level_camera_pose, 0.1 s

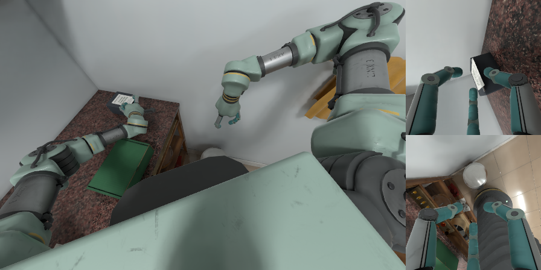R 94 492 363, -2 100 6, 34 6 -94, 46, tips 0 -31 147, 27 15 147, -27 15 147. L -392 562 534, -44 30 85, 41 91 -10, 47, tips 0 31 147, 27 -16 146, -27 -16 146. Base. Head -20 59. Camera 1480, 0 86 51, 100 0 0
R523623341498600506534506406046t500500500i500500500m500500500 L402640384456530585541591490047t500500500i500500500m500500500 B500500500 E500500

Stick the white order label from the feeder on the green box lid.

L398643387455530585541591490047t500500499
